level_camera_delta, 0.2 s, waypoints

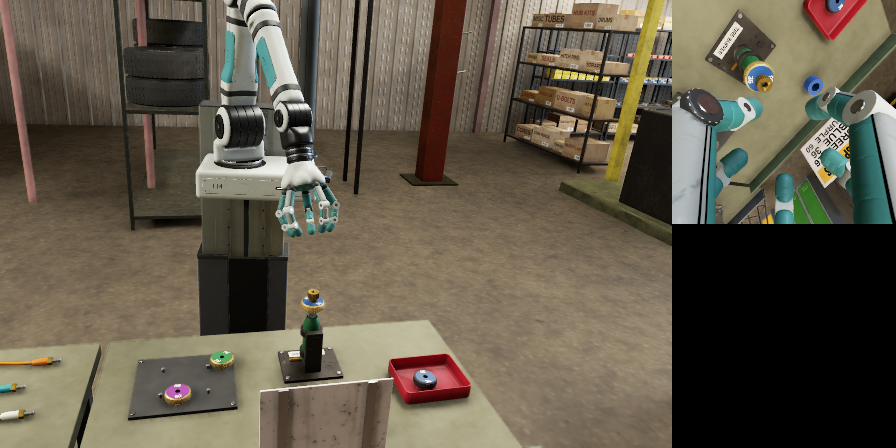R -31 438 1124, 21 91 -37, -2 -37 -93, 70, tips 0 -42 147, 41 -13 147, 25 35 146, -25 35 147, -41 -13 147. Base. Camera 786, 2 35 94, 100 -6 0

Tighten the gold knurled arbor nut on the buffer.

done
